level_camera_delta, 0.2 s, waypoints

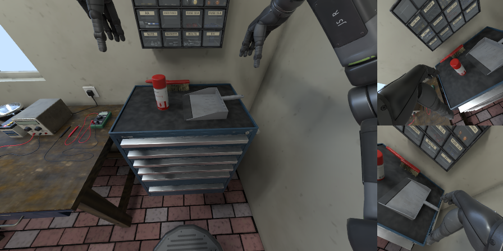R 207 130 469, 0 100 0, -5 0 100, 96, tips 15 -12 123, 21 106 124, 4 106 125, -13 107 122, -28 104 102. L -196 66 384, 0 100 0, 5 0 -100, 96, tips 15 12 123, 21 -106 124, 4 -106 125, -13 -107 122, -28 -104 102. Camera 418, 0 69 72, 100 0 0

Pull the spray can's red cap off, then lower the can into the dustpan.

R490506505 L498503507
